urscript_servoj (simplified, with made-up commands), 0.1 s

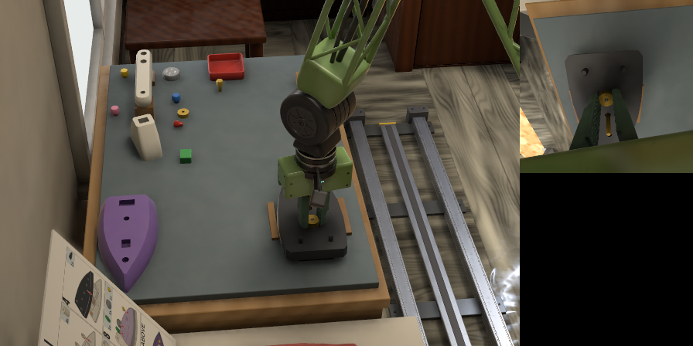R joints -9 31 132 1 17 -141, 623 92 46, 0 0 -100, 51 86 0, 20. Torso joints 586. Base. Camera -36 906 1054, 53 -55 -65, -72 -69 0
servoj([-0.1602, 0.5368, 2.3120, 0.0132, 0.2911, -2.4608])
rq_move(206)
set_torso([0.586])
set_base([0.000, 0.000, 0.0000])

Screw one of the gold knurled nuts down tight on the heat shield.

servoj([-0.1605, 0.5366, 2.3127, 0.0112, 0.2895, -2.1183])
rq_move(230)
